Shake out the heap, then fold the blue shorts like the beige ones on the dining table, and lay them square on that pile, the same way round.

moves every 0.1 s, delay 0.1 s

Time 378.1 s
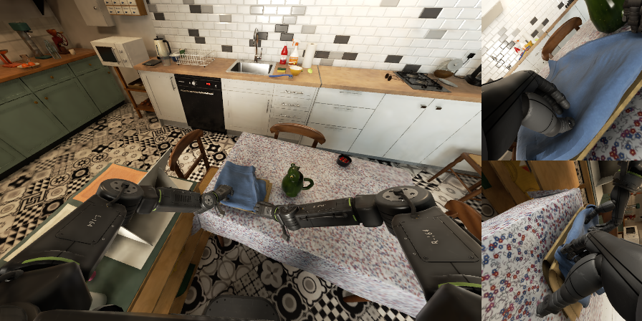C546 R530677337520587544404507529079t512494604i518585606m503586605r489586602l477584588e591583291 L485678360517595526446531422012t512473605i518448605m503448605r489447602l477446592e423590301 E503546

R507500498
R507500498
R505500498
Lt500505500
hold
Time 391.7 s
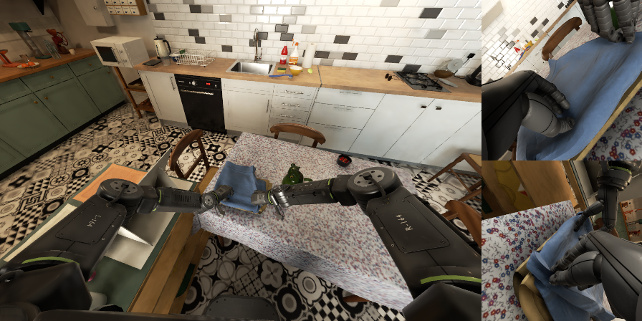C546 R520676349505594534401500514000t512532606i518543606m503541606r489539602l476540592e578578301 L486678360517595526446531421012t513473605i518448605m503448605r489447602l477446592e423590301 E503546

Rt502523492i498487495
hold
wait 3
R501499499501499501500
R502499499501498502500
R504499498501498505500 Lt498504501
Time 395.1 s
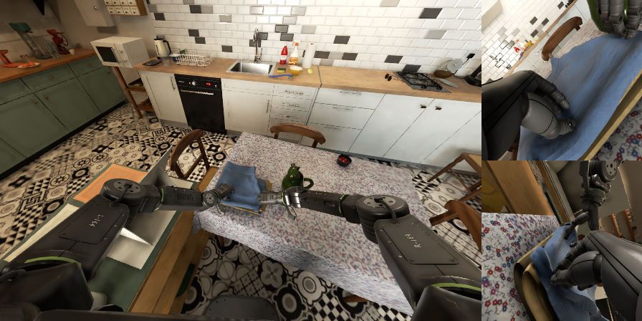C546 R524677351474590536404472501000t511533606i514544606m502540607r489538602l476540592e584592292 L486678362518595526446531421014t513475604i518448605m503448605r489447602l477446592e424590302 E503546

Lt500492498i500504499m500502500r500506500l500506500
Lt500490497i500505498m500502499
Lt500491498i500505499m500502499
Lt500495499l500501500
Lt499499500i500501500r500501500l500501500
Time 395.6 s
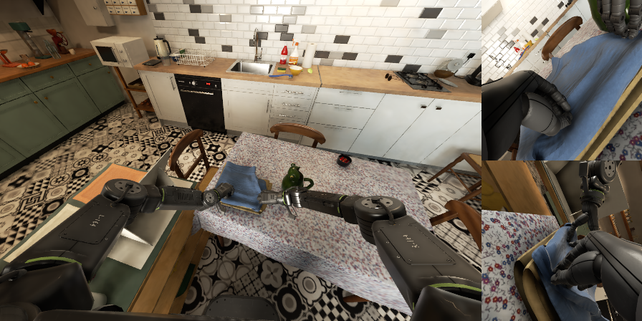C546 R525678351473589536404471500000t511533606i514544606m502540607r489538602l476540592e583593291 L486678363517595526446531421001t514465602i518453604m503450604r489453602l477451592e425590301 E503546

Lt499503501i500499500r500502500l500502500
Li500499501m500501501
Rt503514496i502491497m501499498r500504501l499504501 Lt499505501i500497501m500499501r500498500l500498500
R501499499t502500498i503503499m501509499r500509501l499512501 Lt499509502i500493501m500495501r500492500l500493500
R503498499t501490498i502511500m501514499r499517500l500517500 L500499499t499511502i500491501m500493501r500490500l500492500
R504498498t501488498i502513499m501513500r500512500 L500498499t499511502r500492500l499490500
R505497498t500487498i501513499m501511500r501507499l501507499 L500498499t499510501m500496500r500494500l500493500
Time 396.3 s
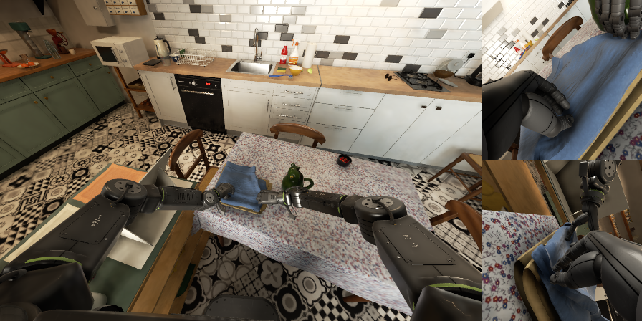C546 R525678351473589536404471500003t513532605i517547606m503547605r489547603l475550593e583593291 L486678363517595526447531421011t514471603i518447605m503447605r489448602l477447592e425590301 E503546

R505497497t500494500i501506500m500505500r501505500l501505500 L500498499t499509501l500496500
R504497498t500499500i500501500 Lt499508501
R503498498t500501501 L499498499t499508501
hold
Lt499506501
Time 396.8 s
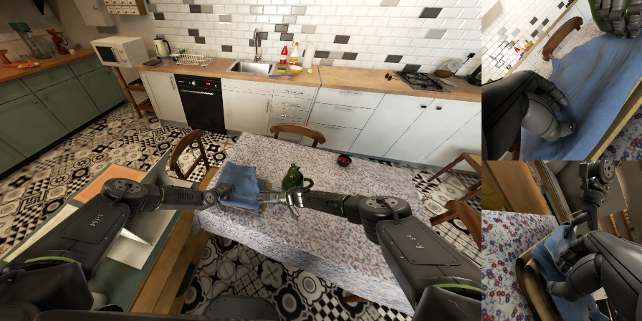C546 R527677351473589536404471500024t513521604i518558605m503557605r490557602l477559592e584592290 L486678363517595526447531421022t513478604i518444606m503443605r489442602l477441592e425590302 E503546

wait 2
L500500499t499503501
hold
R499499498
Lt498503500
hold
Lt498502500
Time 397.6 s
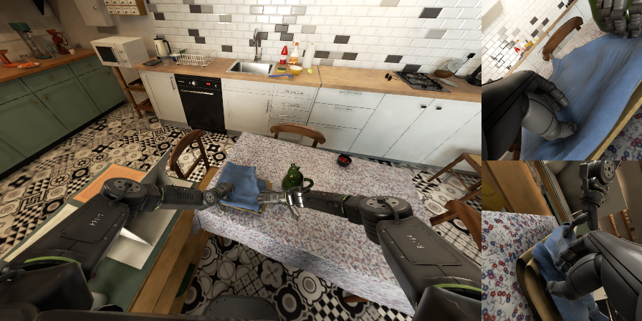C546 R527677351473589536404471500023t513522605i518558605m503557605r490557603l477559592e585592290 L486678363517595526447531421024t513480605i518444606m503443605r489442602l477441592e424589302 E503546

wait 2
R503491498t500496500i500504500m500504500r500505500l500504500 L499496499t499507500i500495500m500496500r500496500l500495500
R507484498t500490500i500509500m500510500r500510500l500510500 L499493499t499514500i500489500m500490500r500490500l500490500
R512476496499503500500t500490500i500509500m500510500r500510500 L499487498t499516499r500490500l500490500
R514473495498506500500 L499483497t499513499
R516471493496512500500 L499479496501501499500t500508499
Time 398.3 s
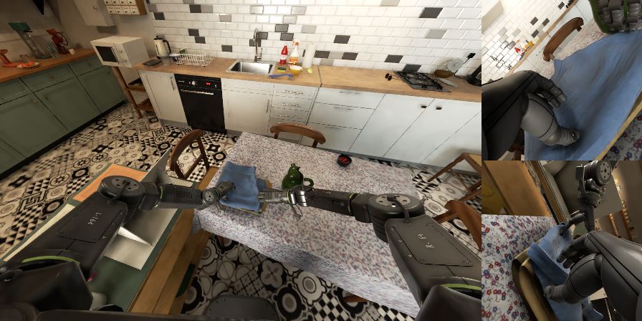C546 R529673350474590536404471502040t513513605i518566605m503566606r490567603l477568592e588589290 L486675362517595526447531421045t512491604i518434606m503434605r489433602l477431592e424588302 E503546

R516470492495516500500i500501500 L498476495t500502500
R515471491494519500500 L497475494501501498500t501495501
R515473490493520500500 L496475493501501498500t501493501
R514475490493520500500 L495475493502501498500
R513477489493520500500 L494475492503502499500
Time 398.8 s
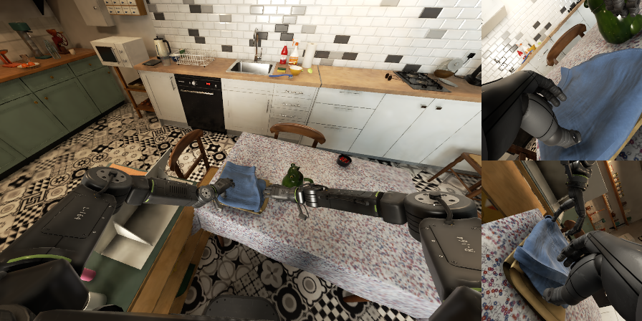C546 R536662347482592534407472525044t513511605i518567605m503568606r490568603l477569592e601580286 L485667361519594527446533422046t512491605i518433606m503433605r489432602l477430592e419581304 E503546

R512478489493520499500 L493475491502502499500
R511480488493520499500 L493475490502502498500
R509482488493520499500 L492476489502501498500
R507484487493521500500 L491477489502501498500
R505486487493521500500 L490477488502501498500
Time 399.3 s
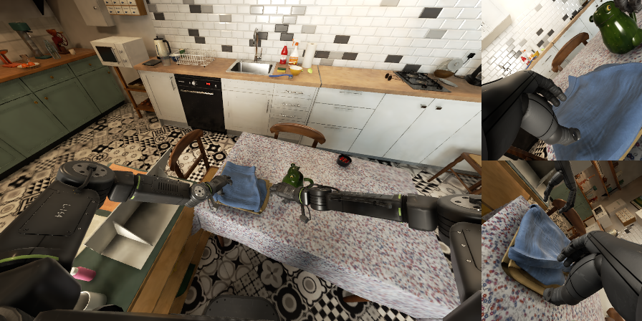C546 R540654343491595529417477551044t513511605i518567605m503568606r490568603l477569592e609574280 L483657358522593530445537425044t512489605i518433606m503433605r489432602l477430592e412575303 E503546

R503489486493520499500 L489477487502502498500
R501492486494519499500 L489479487502502498500
R499494487494518499500 L489481487
R499496488495515500500 L491485489502501499500
R498497491497511500500 L493488491
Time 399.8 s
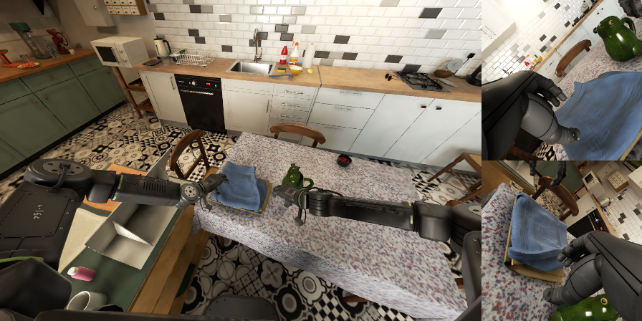C546 R542651338499598522434483573044t513511605i518567605m503568606r490568603l477569592e612575276 L479649353524592531445540427044t512489605i518433606m503433605r489432602l477430592e404570299 E503546

R499499494498507500500
R499499496
L499498498
hold
hold
hold
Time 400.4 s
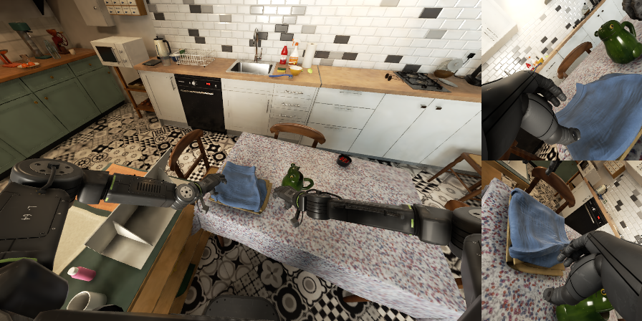C546 R541650336500598519440485579044t513511605i518567605m503568606r490568603l477569592e612576275 L477647352525591532445541427044t512489605i518433606m503433605r489432602l477430592e401568298 E503546

hold
R501498497t500498500i500503500m500502500r500503500l500503500 L500498498t500503500i500497500m500497500r500497500l500497500
R502496495t500492500i500508500m500508500r500508500l500506499 L499497497501501499500t500508500i500491500m500491500r500491500l500495500
R503494492501501501500t500487500i500513500m500513500r500513500l500510498 L499494495t500514500i500486500m500486500r500486500l500491498
R504491489t500483499i500515500m500517499r500516499l500512496 L499492493502502498500t500517499i500484499m500483500r500484500l500489496
R506490486502501502500t500485499i500514499m500515500r500514499l500511495 L499490491502502498500t500514498m500486500r500486500l500490496
R507488484502501502500r500509499l500508496 L499489490502502498500i500492498
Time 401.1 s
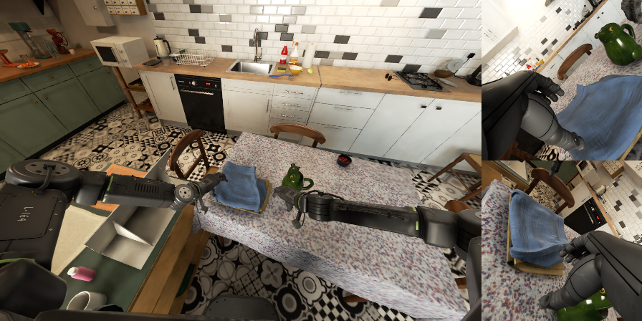C546 R542649334500598520441484579069t513499605i518580606m503580606r490581603l477580590e614576273 L477645351526591533444542428071t512502605i518419606m503419606r489418603l477421590e400568297 E503546

R508488483502501502500 L499489490502502498500i500496499l499494497
R507487483502501502500 L499488490502502498500
R507487483502501502500 L499488490502503498500
R508487483502501502500 L499488490503503498500
R508487483502501502500 L500488490
